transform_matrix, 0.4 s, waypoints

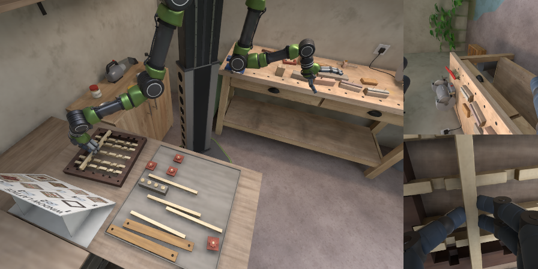R 59 -724 61, 10 12 -99, 67 73 15, 7, tips 0 -12 144, 12 13 146, -12 13 146. L 402 519 318, 66 62 -42, -30 -28 -91, 126, tips 0 75 145, 12 -74 147, -12 -74 147. Base. Camera 835 -545 882, -56 35 -75, 49 87 4
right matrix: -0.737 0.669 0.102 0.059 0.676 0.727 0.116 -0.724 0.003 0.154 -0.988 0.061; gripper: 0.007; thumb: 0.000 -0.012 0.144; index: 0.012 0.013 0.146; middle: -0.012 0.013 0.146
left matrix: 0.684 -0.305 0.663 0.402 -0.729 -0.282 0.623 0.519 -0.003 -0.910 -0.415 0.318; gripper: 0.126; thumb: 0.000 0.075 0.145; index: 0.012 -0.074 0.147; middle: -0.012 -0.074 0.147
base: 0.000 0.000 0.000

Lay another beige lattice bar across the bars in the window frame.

right matrix: -0.733 0.673 0.098 0.059 0.680 0.725 0.107 -0.724 0.001 0.145 -0.989 0.059; gripper: 0.000; thumb: 0.000 0.014 0.130; index: 0.012 -0.012 0.133; middle: -0.012 -0.011 0.133
left matrix: 0.684 -0.305 0.662 0.402 -0.729 -0.283 0.623 0.520 -0.003 -0.909 -0.416 0.317
